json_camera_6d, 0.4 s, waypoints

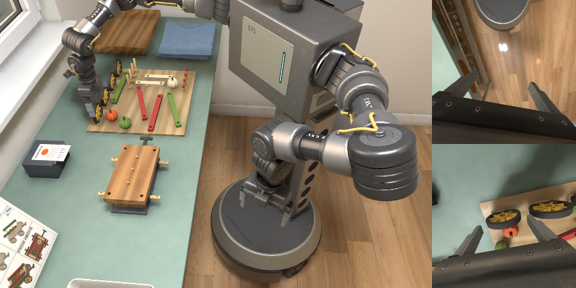R -477 -154 1415, 1 69 72, 6 -72 69, 95. L 129 184 963, 0 69 72, 86 36 -35, 110. Base. Camera 1761, 0 -69 -72
{"right": {"position": [-0.477, -0.154, 1.415], "rotation": [-0.998, -0.039, 0.046, 0.060, -0.718, 0.693], "gripper": 0.095}, "left": {"position": [0.129, 0.184, 0.963], "rotation": [0.507, -0.621, 0.598, 0.862, 0.365, -0.352], "gripper": 0.110}, "base": [0.000, 0.000, 0.000]}

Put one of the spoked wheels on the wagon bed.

{"right": {"position": [-0.477, -0.125, 1.445], "rotation": [-0.998, -0.040, 0.046, 0.061, -0.717, 0.694], "gripper": 0.095}, "left": {"position": [0.130, 0.183, 0.964], "rotation": [0.507, -0.621, 0.598, 0.862, 0.364, -0.352], "gripper": 0.110}, "base": [0.000, 0.000, 0.000]}
